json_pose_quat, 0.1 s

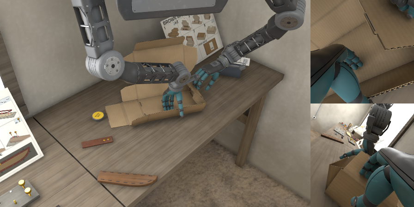R 165 -230 93, -16 44 -88, -28 84 47, 52, tips 15 13 124, 21 80 126, 4 80 125, -12 81 121. L 92 -83 36, -38 -6 -92, -89 -23 39, 87, tips 15 5 124, 20 -97 125, 4 -98 125, -12 -99 122. Base. Camera -913 240 966, 74 -17 -65, -21 -98 1
{"right": {"position": [0.165, -0.230, 0.093], "rotation": [0.044, 0.156, -0.958, -0.238], "gripper": 0.052, "thumb": [0.015, 0.013, 0.124], "index": [0.021, 0.080, 0.126], "middle": [0.004, 0.080, 0.125], "ring": [-0.012, 0.081, 0.121]}, "left": {"position": [0.092, -0.083, 0.036], "rotation": [0.147, 0.773, -0.603, -0.134], "gripper": 0.087, "thumb": [0.015, 0.005, 0.124], "index": [0.020, -0.097, 0.125], "middle": [0.004, -0.098, 0.125], "ring": [-0.012, -0.099, 0.122]}, "base": [0.000, 0.000, 0.000]}

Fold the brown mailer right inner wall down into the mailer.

{"right": {"rotation": [0.044, 0.157, -0.958, -0.237], "gripper": 0.051}, "left": {"position": [0.095, -0.081, 0.033], "rotation": [0.180, 0.762, -0.600, -0.166], "gripper": 0.072, "thumb": [0.015, -0.009, 0.126], "index": [0.020, -0.091, 0.126], "middle": [0.004, -0.094, 0.125], "ring": [-0.012, -0.092, 0.122]}}
